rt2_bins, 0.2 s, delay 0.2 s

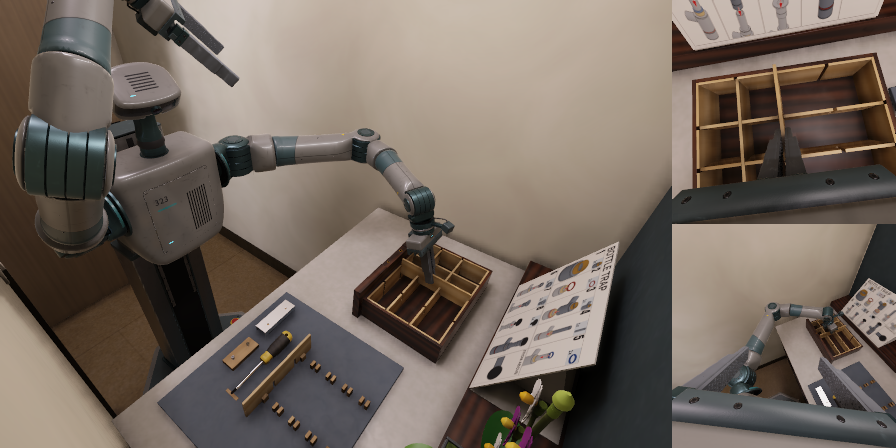R 276 90 677, 18 67 -72, 84 -48 -24, 128. L 730 382 80, 33 -3 -94, -7 -100 0, 5. Base. Camera 914 -410 849, -45 66 -60, 81 58 3

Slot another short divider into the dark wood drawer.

0 128 128 128 128 128 128 0 128 126 127 128 127 128 254 128 128 128
